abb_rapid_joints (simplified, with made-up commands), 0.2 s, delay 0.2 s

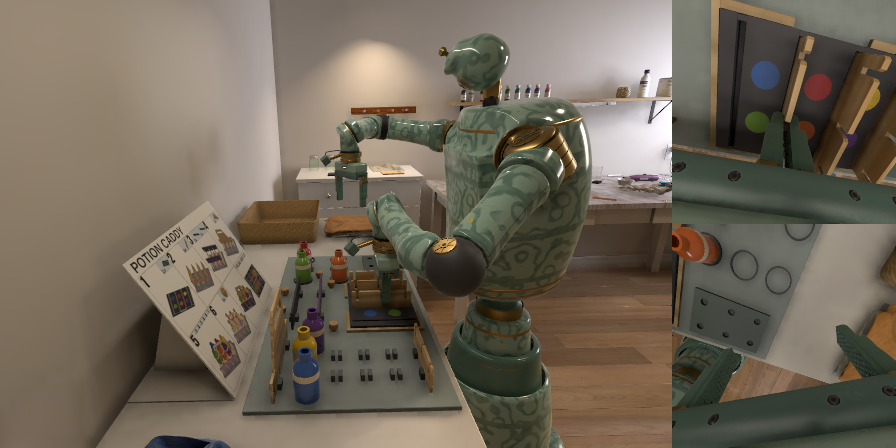R joints 107 53 -95 122 130 -108 69, 413 -214 205, 0 0 -100, 57 -82 0, 110. L joints 65 42 -80 127 101 -116 120, 351 147 52, 0 0 -100, -1 -100 0, 4. Torso joints 306. Base. Camera 470 970 496, -1 -95 -30, -100 1 -3
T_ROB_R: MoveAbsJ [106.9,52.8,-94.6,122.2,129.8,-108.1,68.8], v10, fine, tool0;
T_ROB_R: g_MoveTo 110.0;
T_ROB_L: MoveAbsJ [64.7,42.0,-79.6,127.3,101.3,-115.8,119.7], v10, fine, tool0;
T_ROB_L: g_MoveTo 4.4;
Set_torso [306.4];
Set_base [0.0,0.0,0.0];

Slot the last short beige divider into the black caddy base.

T_ROB_L: MoveAbsJ [64.8,42.0,-79.6,127.3,101.4,-115.8,119.8], v10, fine, tool0;
T_ROB_L: g_MoveTo 28.4;
Set_base [0.3,-0.1,0.0];
